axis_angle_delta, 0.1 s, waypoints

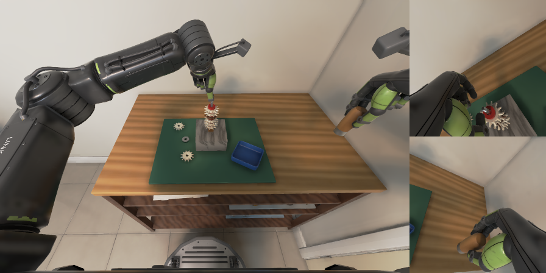R 370 -360 1110, 0 1 -100, 91 -41 0, 19, tips 14 29 124, 24 65 126, 6 60 124, -10 43 56, -22 42 51. L 555 -26 1048, 0 -13 -99, -100 0 0, 16, tips 17 -25 107, 17 -69 108, 6 -43 74, -10 -40 66, -21 -39 60. Base. Head 0 49. Camera 101 -2 1349, 66 0 -75, 0 -100 0

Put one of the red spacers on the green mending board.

right position: 0.0 0.0 0.0; rotation: -0.03 -0.01 -1.00 0.8; gripper: 0.5; thumb: 0.3 2.2 -0.7; index: -0.3 -1.6 -0.6; middle: 0.0 -0.6 -0.3; ring: 0.0 0.0 0.0; little: 0.0 0.0 0.0
left position: -0.1 -0.3 -3.6; gripper: 1.7; thumb: 0.0 0.0 -0.1; index: 0.0 0.0 0.0; middle: 0.0 -0.1 -0.1; ring: 0.0 0.0 -0.1; little: 0.0 0.0 0.0
base: 0.0 0.0 0.0
head: 1.0 -0.9
